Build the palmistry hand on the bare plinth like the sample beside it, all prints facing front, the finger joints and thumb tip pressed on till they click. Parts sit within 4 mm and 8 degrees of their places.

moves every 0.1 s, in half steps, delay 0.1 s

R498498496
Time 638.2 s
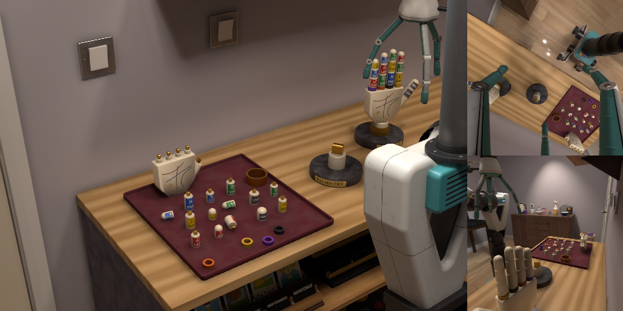C530 R598642579500600500419500441175t500404700i583548700m417548700e679577543

R495498498t500506500i495497500m505497500
R487498500t500512500i490494500m510494500
R484498499t500512500i490494500m510494500
Rt500511500i491495500m509495500
Rt500511500i490495500m510495500
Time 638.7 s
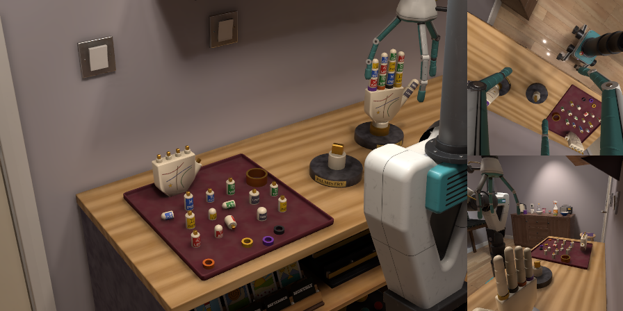C530 R596643579500600500419500441157t500415700i574542700m426542700e678576543

Rt500511500i491495500m509495500
Rt500511500i491495500m509495500
Rt500511500i491494500m509494500
Rt500511500i491494500m509494500
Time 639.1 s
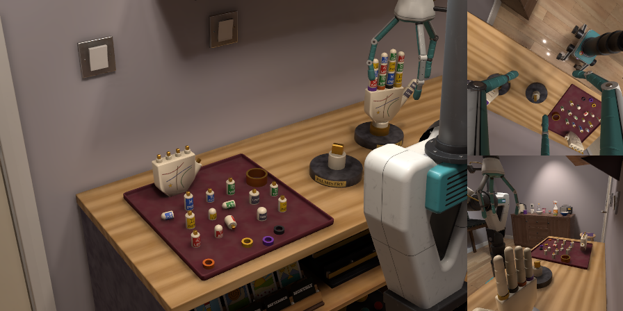C530 R596643579500600500419500441130t500429700i562536700m438536700e677576543

Rt500511500i490494500m510494500
R500494496t500511500i490495500m510495500
R499494494t500511500i490495500m510495500
Rt500512500i490494500m510494500
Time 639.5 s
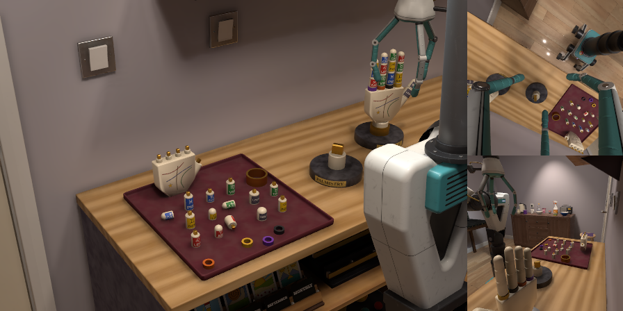C530 R596642579500600500419500441101t500444700i550529700m450529700e677576543

Rt500512500i490494500m510494500
Rt500505500i491495500m509495500
Rt500504500i496498500m504497500
Rt500505499i496497499m504497499
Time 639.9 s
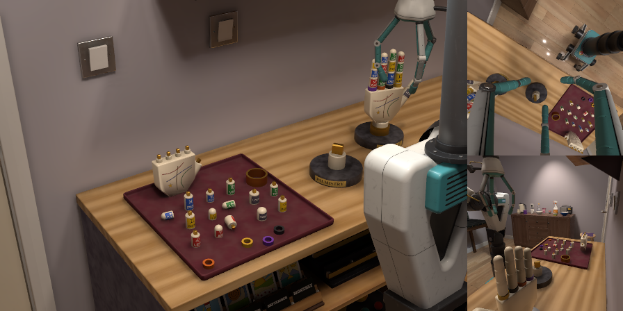C530 R596642579500600500419500441073t500458700i538522700m462522700e677576543

Rt500502500i499499500m501499500 B500501500
B498509500
B496524500
Rt500499500 B493540500
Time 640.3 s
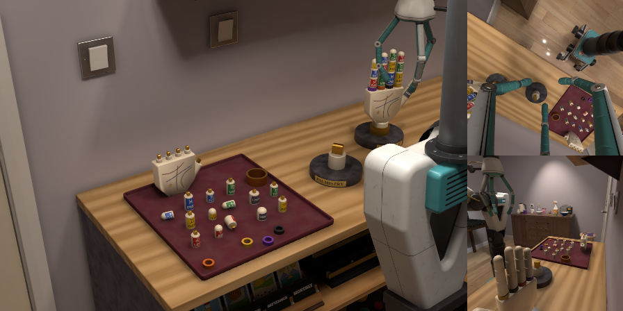C530 R596642579500600500419499441067t500460700i535520700m465520700e676575542

B492550500
B491551501
B493542500
B495525500
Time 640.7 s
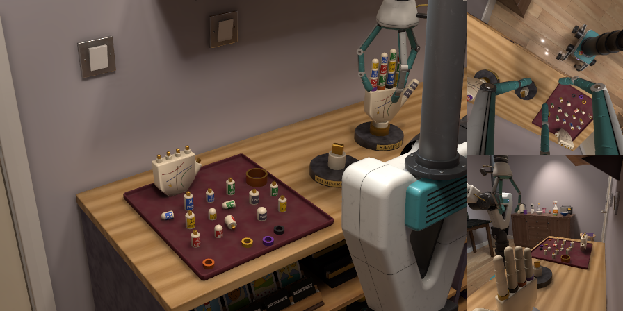C530 R581642564500600500419500441068t500460700i535520700m465520700e661573529

hold
hold
hold
hold
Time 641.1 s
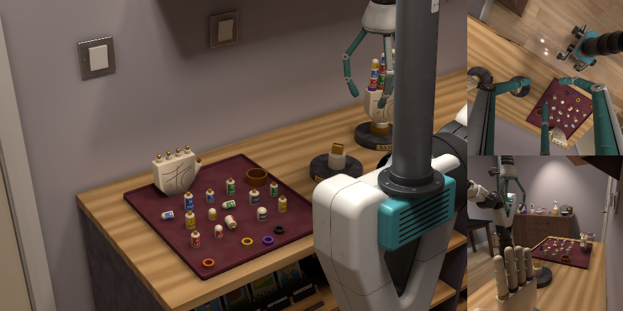C530 R576642559500600500419500441068t500460700i535520700m465520700e660577524

hold
hold
hold
hold
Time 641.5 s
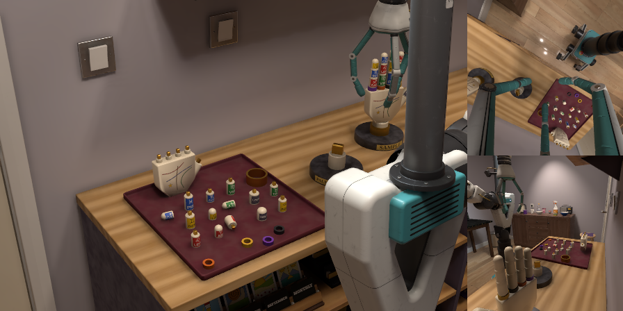C530 R578642561499600499419499441068t500460700i535520700m465520700e659576525

hold
R502498499
hold
hold
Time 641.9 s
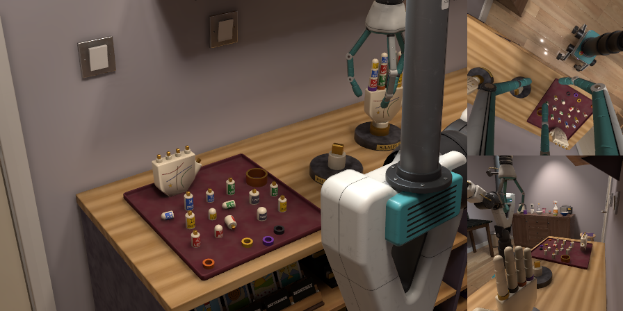C530 R577642560500600500419500441068t500460700i535520700m465520700e659575524

hold
hold
R497498495499500503500
R490500494497498508500e510512502
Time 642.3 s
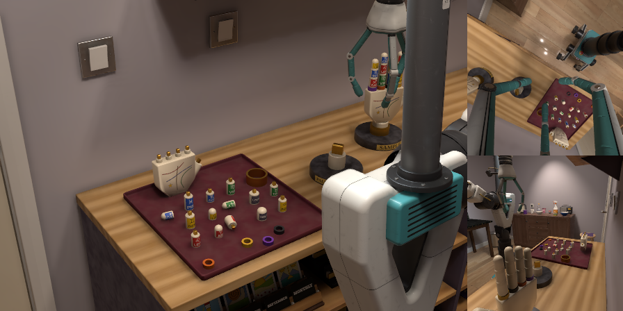C530 R577642560500600500419500441068t500460700i535520700m465520700e659576524

R479504490495494516500e516520501
R464508486491488527500e525528501
R448510481488484539500e534542501
R430506481486482554500e543554501
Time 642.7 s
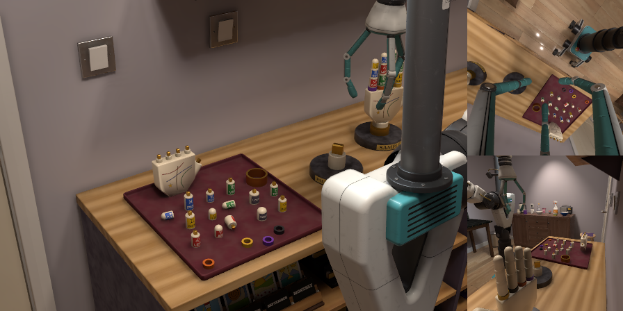C530 R573643559490599496422490438068t500460700i535520700m465520700e660577524

R414496480485480568500e550566502
R401480484486482580500e554580505
R391464491489484590500e555594508
R386444505491490598500e553604512
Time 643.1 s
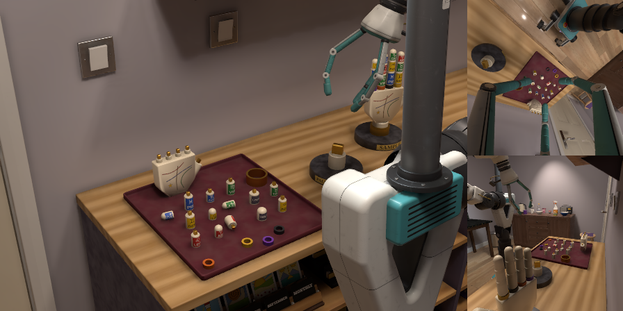C530 R557642555456589486438459433068t500459700i535520700m465520700e667585524

R388428522492498602500e546610515
R395416545495508603500e539620521
R407414568498520599500e529624526
R420424591496532591500e520628530
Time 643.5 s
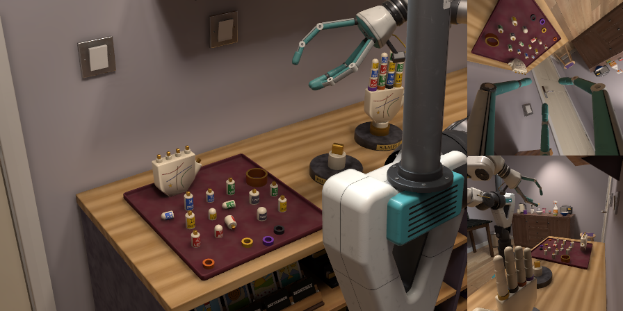C530 R537629559416552483471431434068t500459700i535520700m465520700e674600526

R432444610494542579500e507628537
R440476621492548564500e494622541
R443512624488552548500
R442552618485552528500
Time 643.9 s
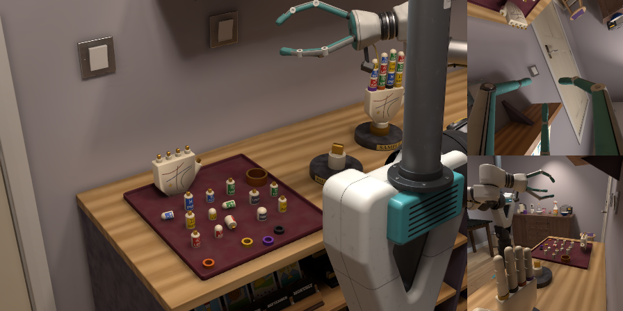C530 R526617578401511502490421440068t500459700i535520700m465520700e676620532

R439588602482548509500
R436614578481542494500
R434632552482534482500e452562548
R436640525482526473500e451550545
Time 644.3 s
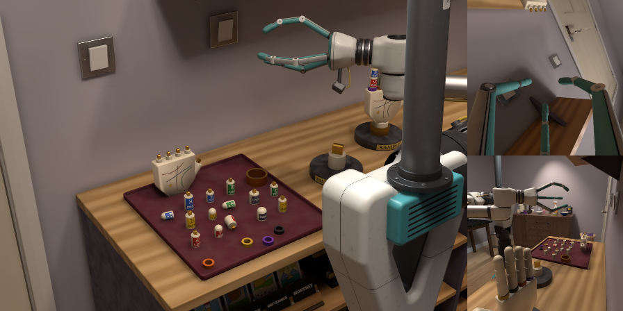C530 R517631596404505526482415451068t500459700i535520700m465520700e670635539

R442646500484516463500e451544540
R452640484486510462500e459532534
R463622474489504465500
R472600469491502469500
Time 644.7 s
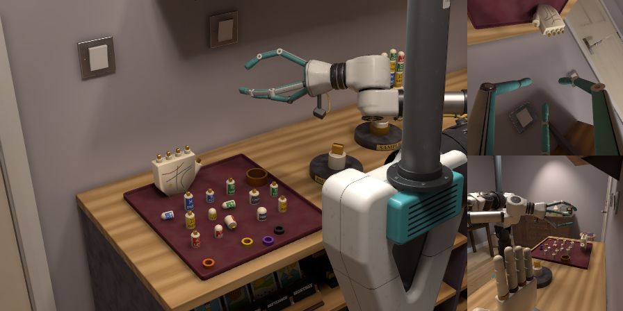C530 R508655598409524533463415461068t500459700i535520700m465520700e662643547

R480572474495500476500
R488546481496500484500
hold
R498508492
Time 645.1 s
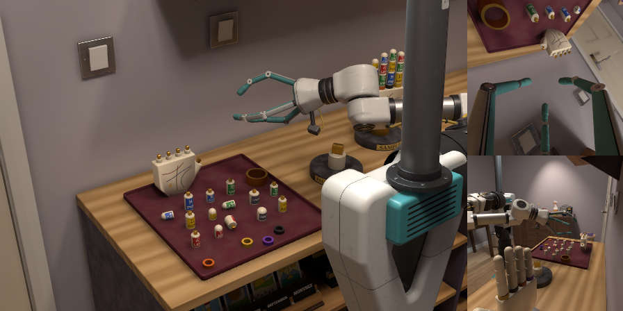C530 R505668595413536532453419464068t500459700i535520700m465520700e658646550

hold
hold
hold
R499498498499500498500
R502506499489504487500
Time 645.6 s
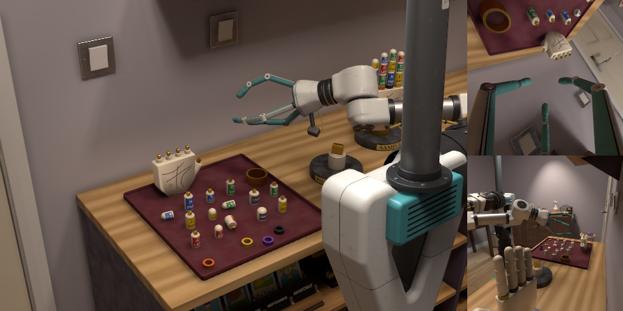C530 R505669594413537532452420464068t500459700i535520700m465520700e657646550

R503516501477508476500
R505528502464512460500
R505540502455516449500
R506546499451520442500
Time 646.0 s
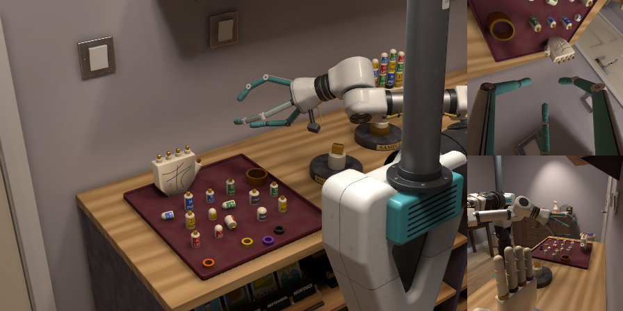C530 R506672595418549531444422474068t500459700i535520700m465520700e654644553

R505548497451524437500
R506546499453526436500
R504548500456530435500e373476554
R505550502459532435500
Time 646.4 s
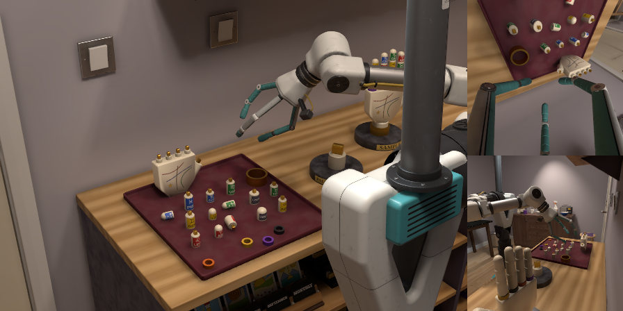C530 R509682596442578522420440502068t500459700i535520700m465520700e639642562

R504550503463534434500
R502552504466536432500
R499552503472534434500
R498552501479526448500
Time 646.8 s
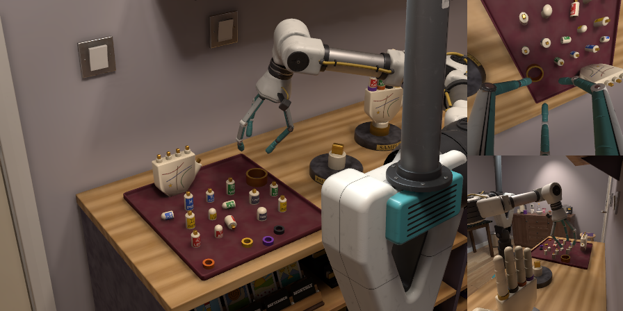C530 R512692596476597509407475528068t500459700i535520700m465520700e617638569

R502548499488516466500
R504534498
R504518498499504494500
hold
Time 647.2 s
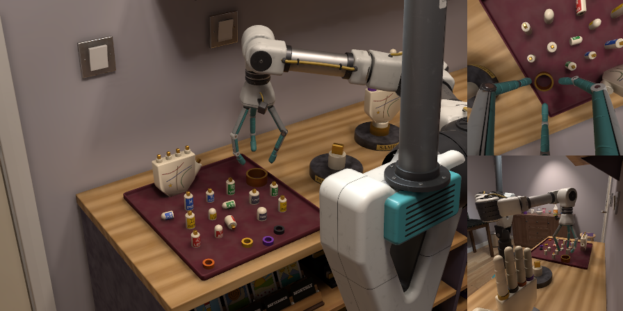C530 R513700595500600500408500540068t500459700i535520700m465520700e602638571

hold
hold
hold
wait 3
R501516497
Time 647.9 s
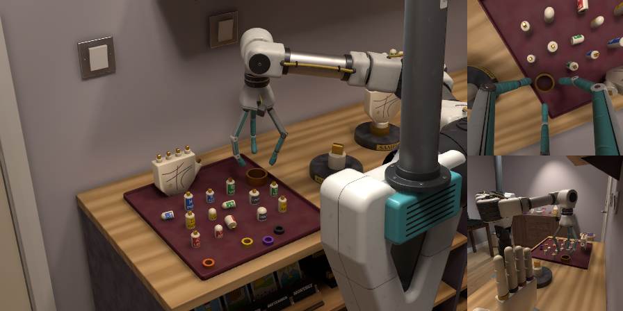C530 R513701596500600500408500540068t500459700i535520700m465520700e602639571

R503534496
R503554496e506520499
R503558496
R501550497
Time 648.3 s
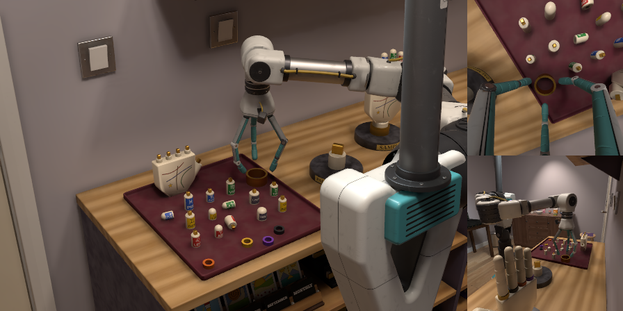C530 R514707595501600500408501540068t500459700i535520700m465520700e602640571

R500538496
R498524496
hold
R499502498
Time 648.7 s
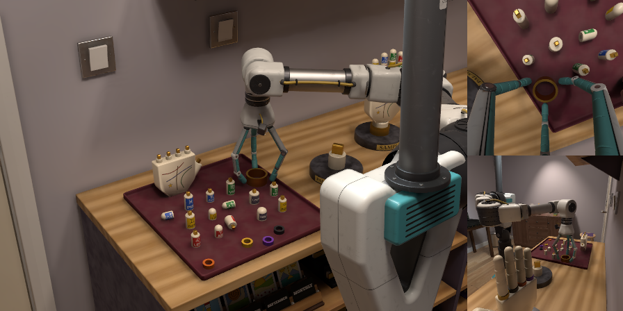C530 R514714595500600500409500540068t500459700i535520700m465520700e603643571

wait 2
Rt500505500i495498500m505498500
hold
Rt500505500i495497500m505498500
Rt500505500i495497500m505497500
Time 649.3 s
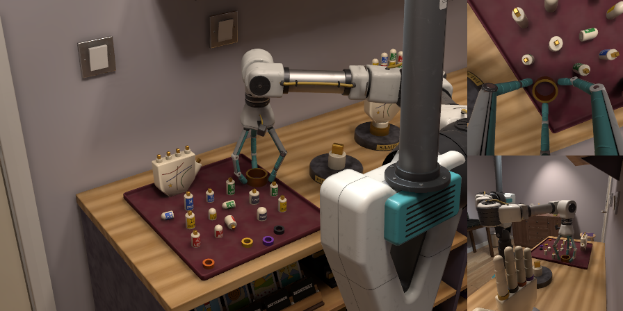C530 R514714595500600500408500540060t500463700i532519700m468518700e603643571

Rt500505500i495497500m505497500
Rt500506500i495497500m505497500
Rt500501500i499499500m501499500
Rt500509498i489493497m511493497
Rt500517495i478487493m522487493
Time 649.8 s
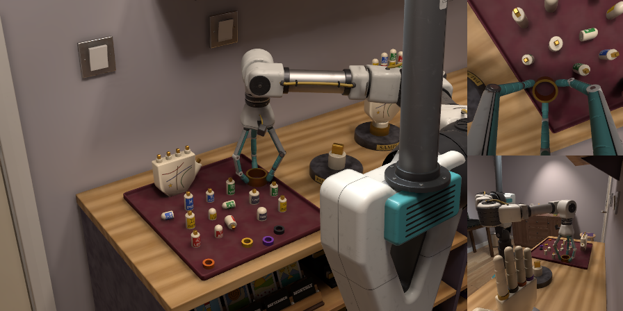C530 R514714595500600500408500540051t500468700i528516700m473516700e603643571

Rt500524493i470483489m529483489
Rt500522493
Rt500521494
hold
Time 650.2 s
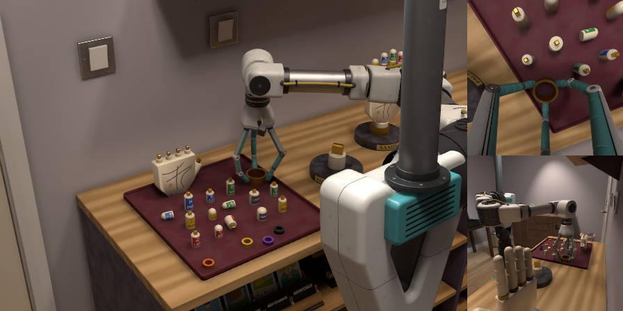C530 R514714595500600500408500540047t500471699i526516699m474516699e603643571

hold
R501474497
R506450499500498500500
R529424505500490500500
R559414511500482500500
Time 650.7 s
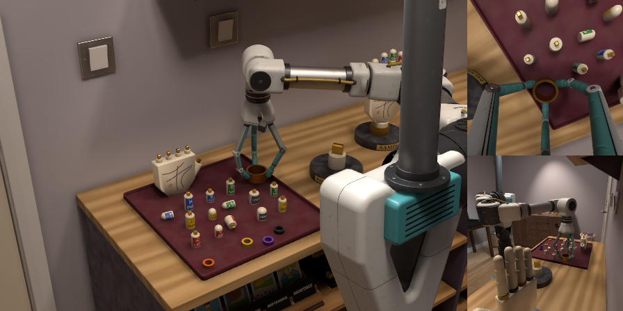C530 R514710596500600500408500540047t500471699i526516699m474516699e603642571

R592420519500472500500
R613428525500466500500
R627440526499460498500e607472483
R630444527500458500500e607474478
